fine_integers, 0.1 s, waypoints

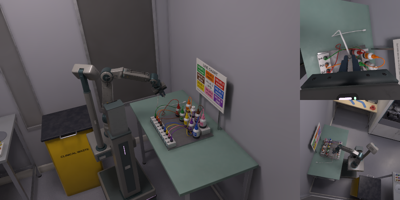R -50 -451 255, 20 -43 -88, -18 -90 40, 12. Base. Camera -1606 340 1295, 78 -33 -53, -44 -89 -9
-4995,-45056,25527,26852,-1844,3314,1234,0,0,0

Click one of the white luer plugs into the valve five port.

-10105,-39966,24918,26280,-3798,6122,30,-3,-3,-5
